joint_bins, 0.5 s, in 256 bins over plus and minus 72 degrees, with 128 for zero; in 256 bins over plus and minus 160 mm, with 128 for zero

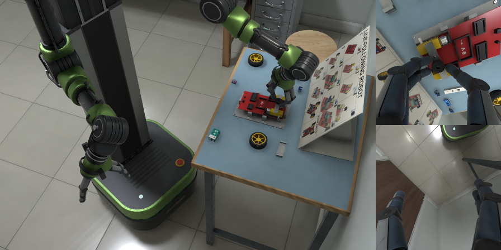R joints 12 -7 109 -41 -98 -99, 395 -359 981, 0 0 -100, 17 99 0, 126, tips 0 -75 146, 12 74 147, -12 74 147. L joints 13 28 46 -11 -112 -17, 527 342 879, 1 0 -100, -100 6 -1, 26, tips 0 22 145, 12 -22 147, -12 -21 146. Torso joints 806. Base. Camera 1031 -566 2059, -45 40 -80, 71 71 -5

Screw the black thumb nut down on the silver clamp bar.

128 128 128 128 128 128 255 128 128 128 128 128 128 128 128 128 126 127 129 118 131 112 35 128 126 128 128 133 128 128 133 129 128 128 128 128
